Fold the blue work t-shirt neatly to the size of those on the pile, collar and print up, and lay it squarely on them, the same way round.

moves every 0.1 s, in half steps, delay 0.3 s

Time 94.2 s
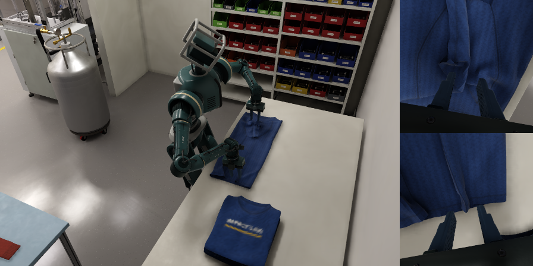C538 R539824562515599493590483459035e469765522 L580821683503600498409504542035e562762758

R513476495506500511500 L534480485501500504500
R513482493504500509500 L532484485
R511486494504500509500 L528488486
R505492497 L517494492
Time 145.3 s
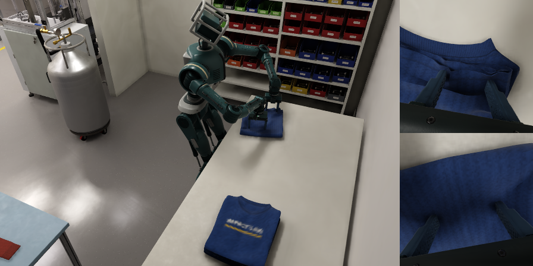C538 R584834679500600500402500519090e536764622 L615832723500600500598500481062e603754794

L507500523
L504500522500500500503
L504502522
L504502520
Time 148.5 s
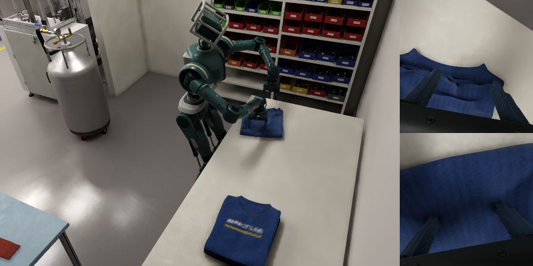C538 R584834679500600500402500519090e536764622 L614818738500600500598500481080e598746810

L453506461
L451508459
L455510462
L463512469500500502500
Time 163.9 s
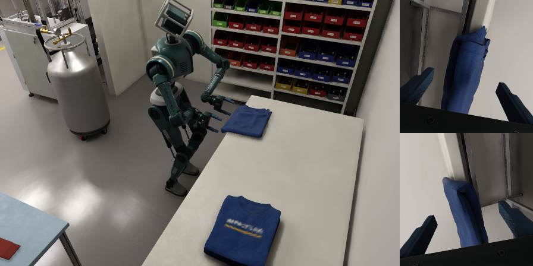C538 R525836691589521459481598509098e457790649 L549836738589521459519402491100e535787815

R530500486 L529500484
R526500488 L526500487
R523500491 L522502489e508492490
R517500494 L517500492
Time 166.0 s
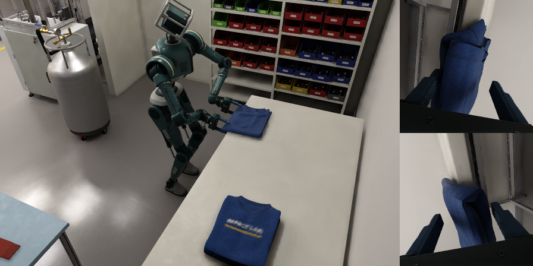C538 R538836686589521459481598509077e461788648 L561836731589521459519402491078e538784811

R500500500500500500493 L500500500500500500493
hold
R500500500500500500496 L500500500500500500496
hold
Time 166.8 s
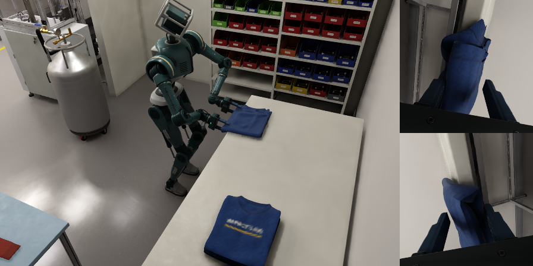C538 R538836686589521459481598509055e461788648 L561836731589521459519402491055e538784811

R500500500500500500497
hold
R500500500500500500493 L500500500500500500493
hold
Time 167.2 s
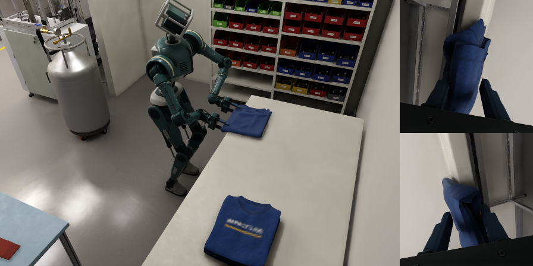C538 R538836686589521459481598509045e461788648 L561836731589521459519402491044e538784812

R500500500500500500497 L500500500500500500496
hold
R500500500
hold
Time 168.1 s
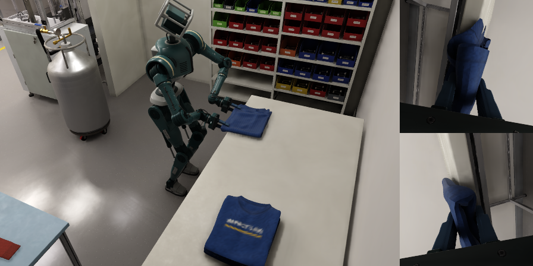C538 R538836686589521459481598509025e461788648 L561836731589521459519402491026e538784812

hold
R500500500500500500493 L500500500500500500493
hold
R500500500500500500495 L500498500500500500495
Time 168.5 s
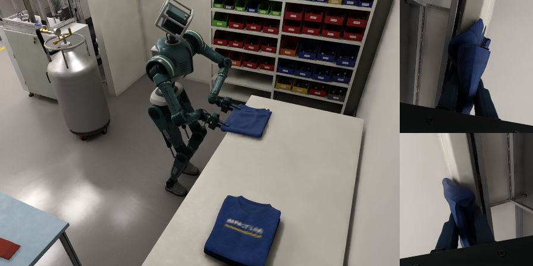C538 R538836686589521459481598509022e461788648 L561836731589521459519402491022e538784812

hold
hold
R500502500500500500495 L500500500500500500495
R500502500500500500495
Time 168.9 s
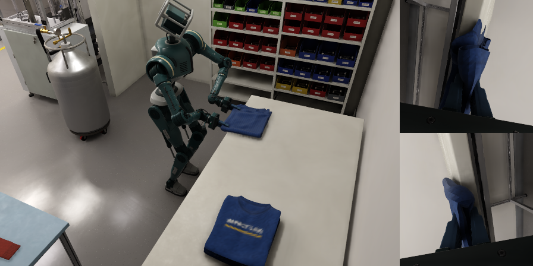C538 R538836686589521459481598509014e461788648 L561836731589521459519402491013e538784812

R498502500500500502496
hold
L502500502500500500497
hold
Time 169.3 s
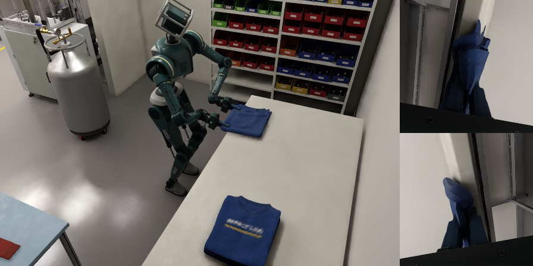C538 R538835686589520459482598509011e461788648 L561835731589521459519402491010e539784812

L500500500500500500497
R500504500500500502497
R500504500500500502497e506496499 L500500500500500500497
hold
hold
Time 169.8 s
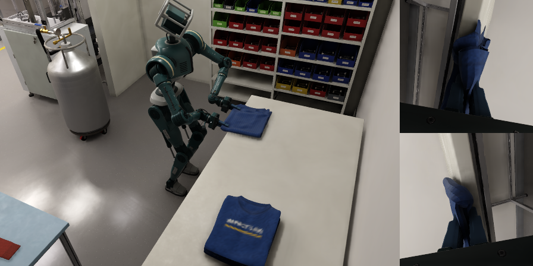C538 R538835686589520459482598509010e461788648 L561835731589521459519402491009e539784812

hold
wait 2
R500496500503500504500 L502494500500500502500
R500488500504500507500 L502486500501500506500
R500482498504500509497 L502480498504500507500
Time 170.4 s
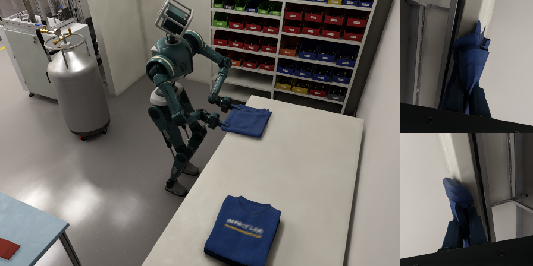C538 R538835686589520459481598508010e461787648 L561835731589521459519402491009e539784812

R500478498504500509497 L502480500504500509500
R502476500504500509497 L502478500504500509497
R502476500504500509497 L500476500504500509500
R502474500506500511500 L500474500504500511500
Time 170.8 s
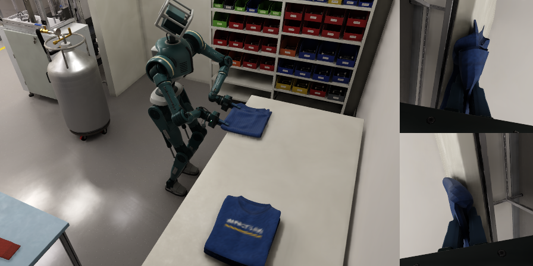C538 R538833686588525460477597510010e461786646 L561833731588525459523403490009e540782813

R502472500506500511497 L502474500506500511500
R504470499507500513500 L502472498506500511500e515474505
R504470497505502513500 L504470497507500513500e517470505
R504466497507502513500 L502470500507500515500
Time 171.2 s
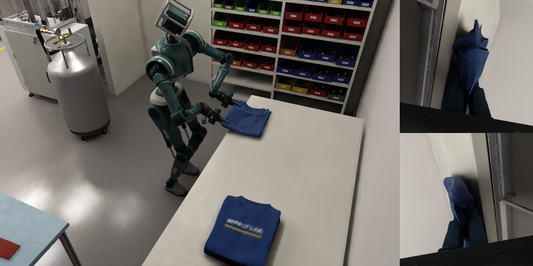C538 R538827686586534461469594514009e461782643 L562827731585534461531406486009e542778816

R502466500507500515500 L502468500507500515500
R506464499508500517500e511470483 L506464499508500517500
R505462497508500517500e516466487 L507464496508500517500
R507460496508500519500 L505464497508500517500
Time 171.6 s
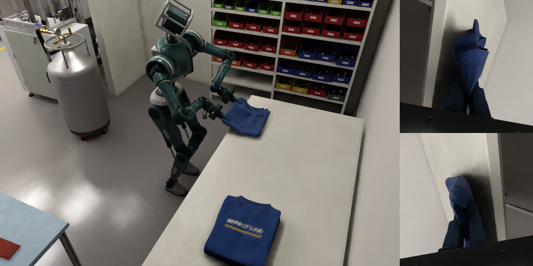C538 R539820685582544463460590519009e462778640 L562821731582544463540410481009e545773817

R509460496510500518500 L505462497508500519500
R509458496510502518500 L509458496508500521497
R509458496510502520500 L509458496508500521500
R511456496511500522500 L507458496510500520500
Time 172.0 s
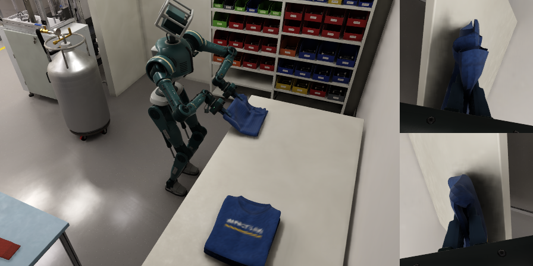C538 R540812685575557466448582523009e464771637 L563813730575556466551417476009e548766818

R509456496511500522500 L507458496511500522500
R507456494511500522500 L505456497511500522500e515456493
R507456496511500522497 L504458499511500522500
R505454497511500524500 L502458498511500524500
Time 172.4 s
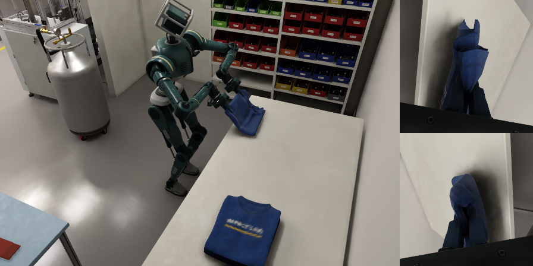C538 R542804684567568470438573529009e467765635 L565806730567568469561426472009e551759818

R506454499511500524500 L502458498512500526500
R504456499511500524500 L502458500512500526500
R504456499512500526500 L502458500511500524497
R504456499511500524500 L500458500511500524500
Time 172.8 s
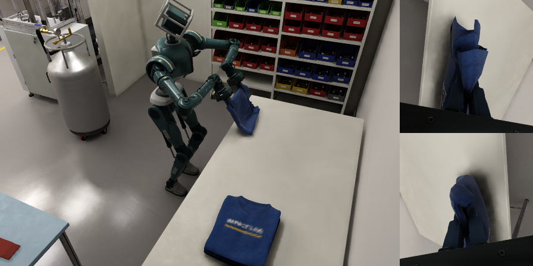C538 R543794683552582476426557534009e471758634 L566795729552582476574442466009e553751816

R504456499511500522500 L500460500511500524500
R502456500511500522500 L500460500511500522500
R500458500510500520500e518464507 L500460500508500521500
R496458503510500518500e515456505 L496460501508500519500
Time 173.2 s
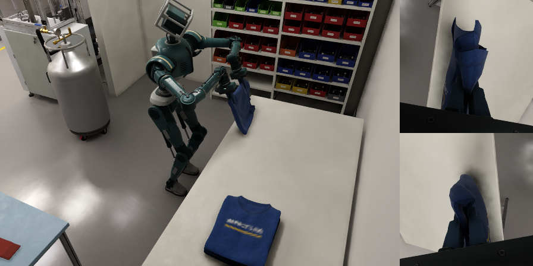C538 R544784683537592483417540538009e475751635 L566787729536592483583460462009e555744813

R493458504508500519500e511454502 L491458504508500519500
R489462504508500517500e511454506 L487460507508500517500
R487462507508500517500e506452501 L485462507507500515500
R485462507507500515500e502450502 L483464508507500513500e502490491
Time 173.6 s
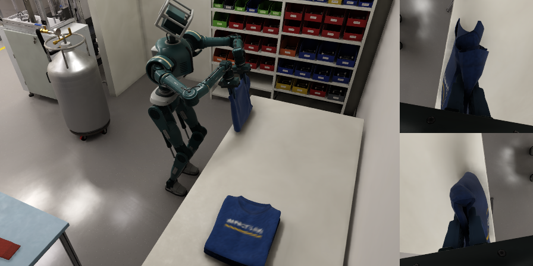C538 R544775683522597490412524540009e479744637 L566778729522597490588476460009e556740809

R483466508507500513500e498454500 L481466508507500513500e501472494
R483466508506500509500e496456501 L483466508506500511500e500458500
R483468508504502507500e496458501 L481468508504500509500e498462498
R482470510504500507500e494458501 L480470510504500507500e497468505
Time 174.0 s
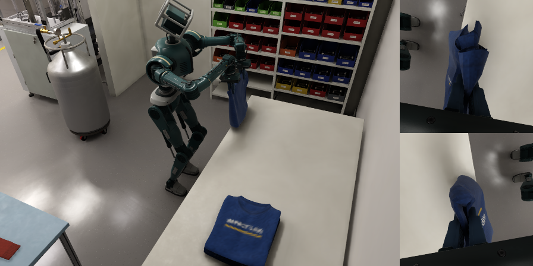C538 R541767684511599495410512541009e481734637 L562770731511599494590487458009e556736807

R480470510504500507500e492460502 L480470510503500505500e496462509
R478472511503500505500e492470502 L478472511503500505500e497468505
R478474511503500505500e494480501 L478474511503500505500e495472507
R478476511503500505500e492476500 L478476511501500506500e494470509
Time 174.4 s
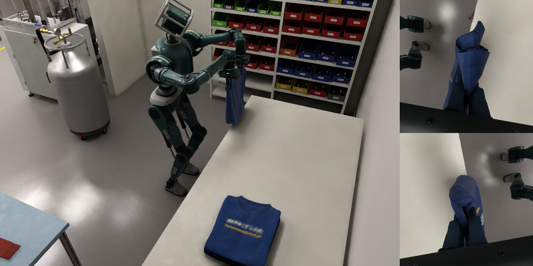C538 R537761686505600498409506541009e480725638 L558763733505600498591494458009e556728807

R478476511e490470500 L478478511501500504500e495476507
R478478511501500504500e490474500 L478478511501500504500e497484505
R477480509 L477480509e497488505
R479482508 L481484508502500502500e497488505
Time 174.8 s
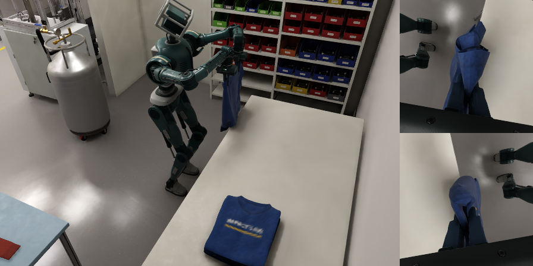C538 R532755688502600500409502542009e478719638 L554758735502600499591498458008e555721809

R483484508500500502500 L483484508502500502500e495482505
R489492506 L489490506
hold
R500500500 L500500500
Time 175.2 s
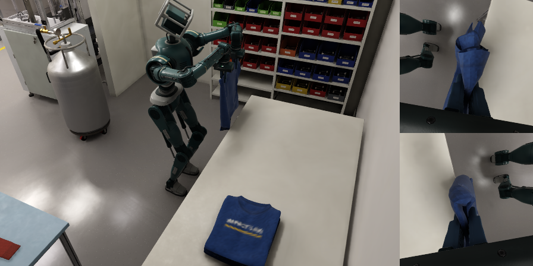C538 R528751690500600500409501542009e476714637 L549754737501600500591500458008e554718810

hold
hold
hold
hold
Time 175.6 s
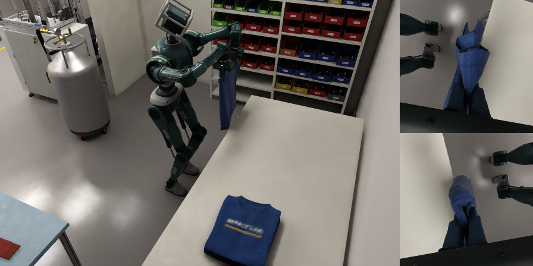C538 R527751691500600500409500542009e476714637 L548753737500600500591500458008e553716810

hold
hold
hold
hold
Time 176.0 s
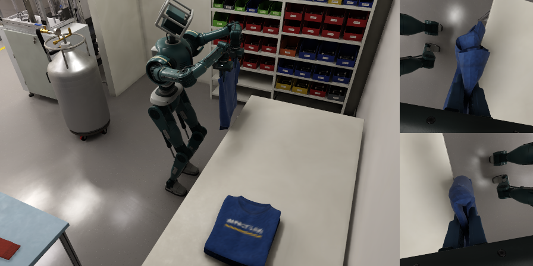C538 R527751691500600500409500542009e476714637 L548753737500600500591500458008e553716810

hold
hold
hold
hold
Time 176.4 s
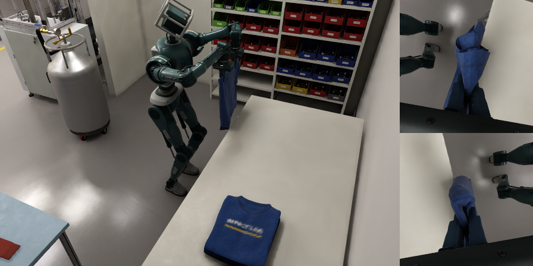C538 R527751691500600500409500542009e476714637 L548753737500600500591500458008e553716810

hold
hold
hold
hold
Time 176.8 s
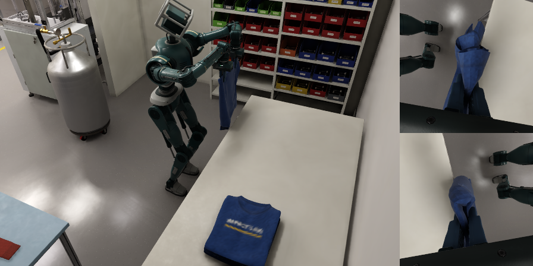C538 R527751691500600500409500542009e476714637 L548753737500600500591500458008e553716810

hold
R500488500500500498500 L500488500500500498500
R500476500e493476504 L500478500
R500468500499500496500e487464505 L498470500497500496500e493472504
R498468502499500496500e489468506 L498468500497500496500e487462509
R498466500497500495500 L500464500497500495500e489468504
R500462500497500495500 L500462500497500495500e490474502
R502458500499500494500e489470508 L500458500497500495500
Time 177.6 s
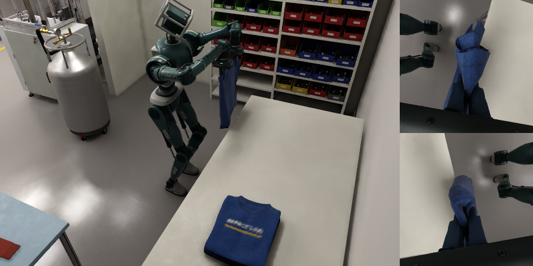C538 R527747691502600499409502542009e474710638 L548749737502600499591498458008e552713810

R500456500499500494500e484460510 L500456500497500495500e488470502
R500454500496500493500e484464511 L500454500496500493500e482460504
R500452500496500493500e490472510 L500452500496500493500e482462504
R500450500496500493500e490474510 L500450500496500493500e484470501
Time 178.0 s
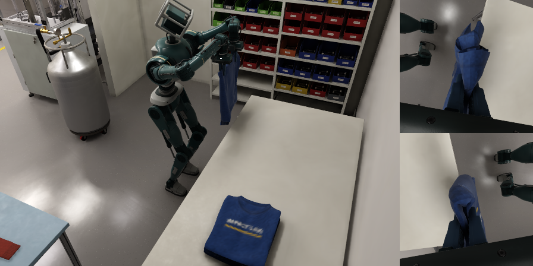C538 R527739691506600498409506542009e473704639 L548741737506600497591494458008e550707811

R500448500496500491500e484466513 L500448500496500491500e482466502
R500446500494500489500e479460517 L500446500496500489500e476460505
R500444500494500489500e481462516 L500444500496500489500e476462503
R504440499496500489500e483464518 L504440499496500489500e481468498
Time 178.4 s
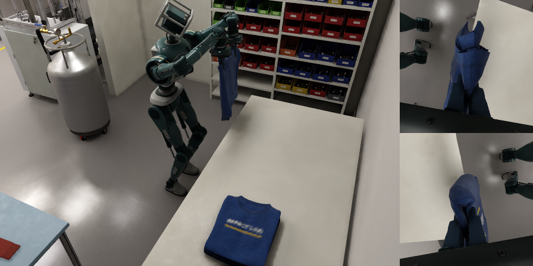C538 R527728691511599495410512541009e470697642 L548731737511599494590488458008e547700812

R509438496496500489500e478460523 L511438496493500487500e475466499
R515438493493500487500e481462524 L515438493493500487500e469460500
R517438492493500487500e490472520 L515440493493500487500e474466495
R518446490495500487500e497482517 L518448490493498487500e484478491
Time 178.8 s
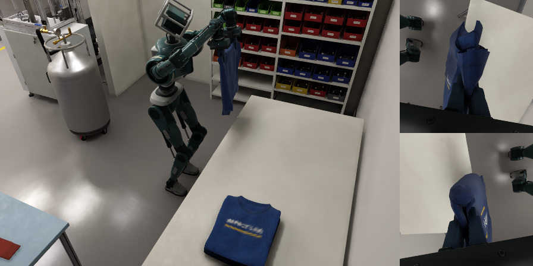C538 R527716691519598491411521541009e466689645 L549719737519598491589479459008e542692812

R522458489496500489500e499488515 L522458489496500489500e489486488
R524468489496500491500 L524468489496500491500
R524476489496500493500 L524474489496500491500
R528480486496500493500 L528478486496500493500
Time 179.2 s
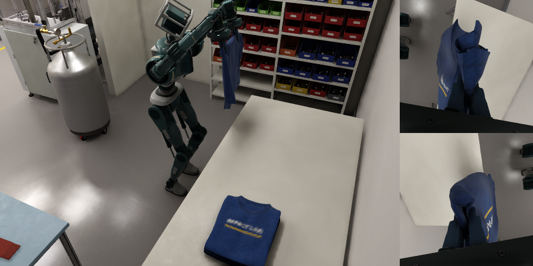C538 R531704689528595487413531540009e463683650 L552706736528595487587469461008e537685812

R533482483496500493500 L534480485496500493500
R535484483496500493500 L536484484497500495500
R537486482497500495500 L537486482497500495500
R539488482497500495500 L539488482497500495500
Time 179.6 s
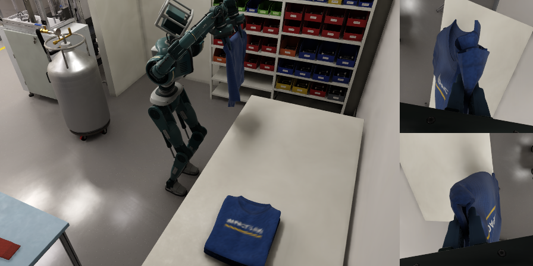C538 R536698687533593485415536539009e465682653 L557700733534593485584463461008e536684809

R539490482497500495500 L539490482497500495500
R537492482 L540492484e498496480
R537492482499502496500 L538494484499500496500
R536494484 L535494483
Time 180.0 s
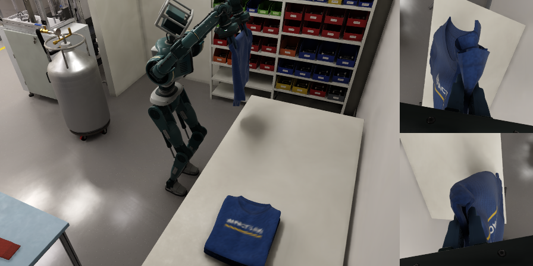C538 R543695683536592483417540538009e468682655 L564697730537591483583460462008e537684804

R536496484499500496500e514498518 L535496483499500496500
R532498485 L532498485
R526498487 L526498488
R517500492 L517498492
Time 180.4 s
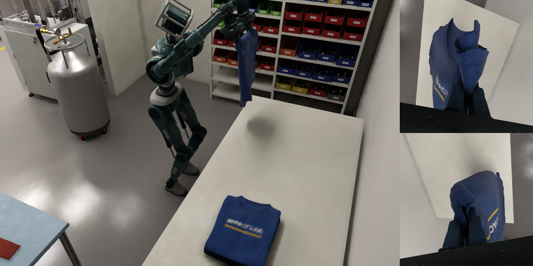C538 R552693679539591482418542538009e473682659 L573696726539590482582457462008e537684799

R507500496498500498500
L500500500
hold
R498498500
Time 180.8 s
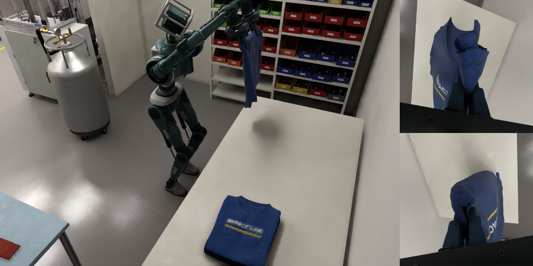C538 R557693677539590482418543538009e475683662 L579696723540590482582457462008e537684795

hold
hold
hold
hold
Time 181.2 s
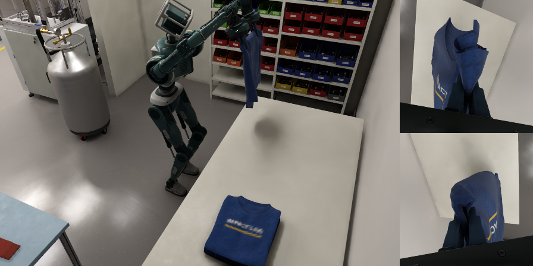C538 R558693677540590481418544537009e475683662 L579696723540590482582456462008e537684795

B501499500
B501497500
B502496500
B502494500
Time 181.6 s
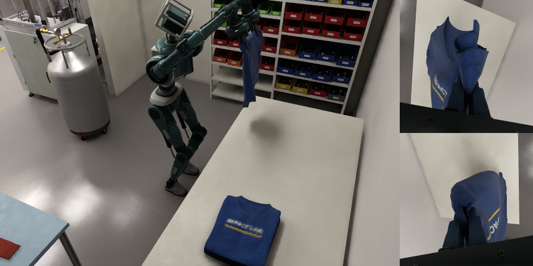C538 R557693677540590482418544537009e475683662 L579696723540590482582456462008e537684795

B503492500
B503490500
B504489500
B505487500
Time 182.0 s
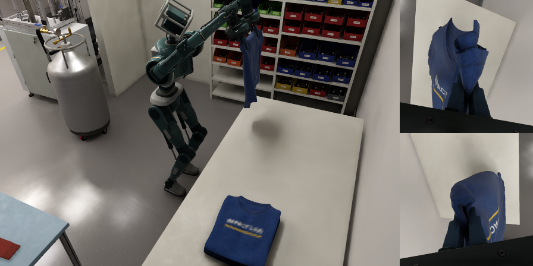C538 R557693675540590481418544537009e475683660 L579696722540590482582456462008e537684793

B506485500
B506484500
B506482500
B507481500
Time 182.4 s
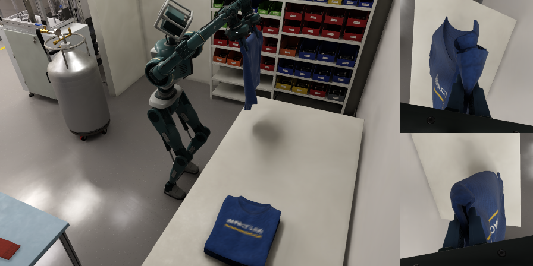C538 R557693671540590482418544537009e475683655 L578696717540590482582456462008e536684788

B507479500
B508478500
B508476500
B509475500
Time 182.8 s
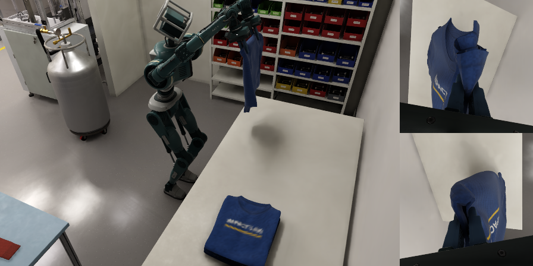C538 R556693662540590481418544537009e474683647 L578696709540590482582456462008e536684780

B510473500
B510472500
B510471500
B511469500
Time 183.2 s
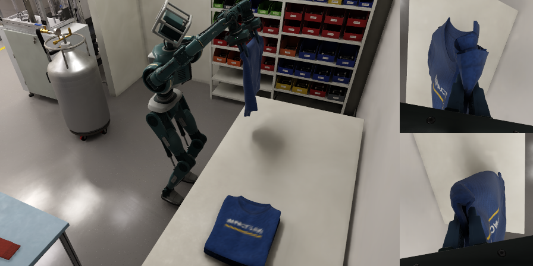C538 R555693652540590481418544537009e473683637 L577696698540590482582456462008e535684770

B512468500
B512467500
B512466500
B512465500
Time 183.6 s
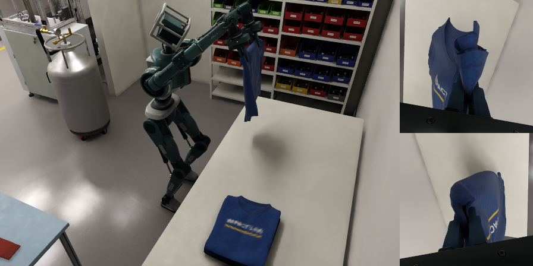C538 R554693640540590481418544537009e472683623 L576696687540590482582456462008e533684757

B513464500
B513463500
B514463500
B514462501
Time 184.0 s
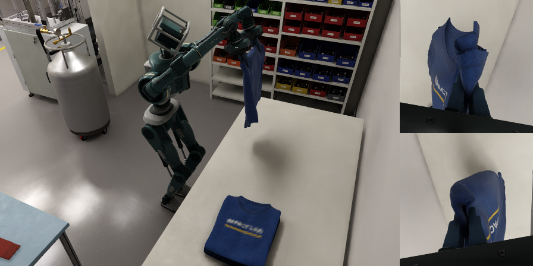C538 R553693623540590481418544537009e470683608 L574696670540590482582456462008e532684741

B514461501
B514461500
B514460500
B514459500
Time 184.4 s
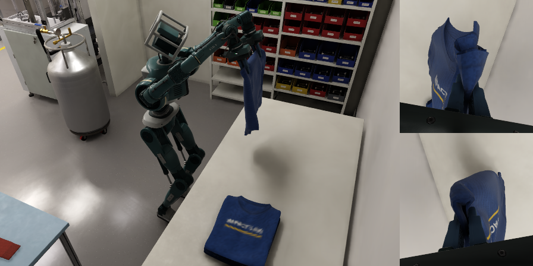C538 R551693606540590482418544537009e469683591 L573696653540590482582456462008e531684724

B515459500
B515458500
B515459500
B515458500
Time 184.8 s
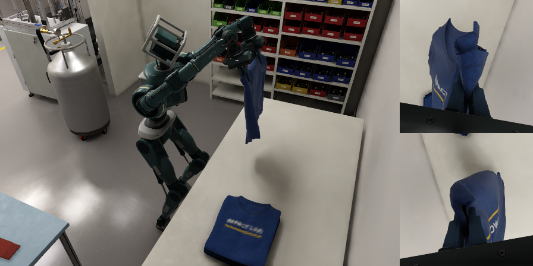C538 R550693588540590482418544537009e467683573 L571696635540590482582456462008e529684707

B515458500
B515458500
B515458500
B515458500
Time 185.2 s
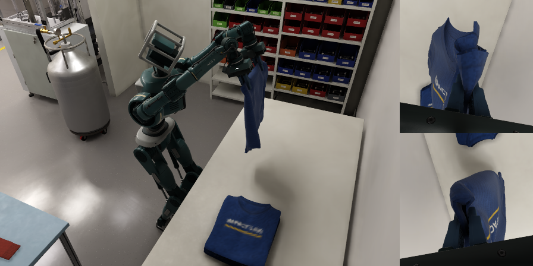C538 R548693572540590482418544537009e466683554 L570696618540590482582456462008e527684688

B514459500
B515459500
B515459500
B515459500
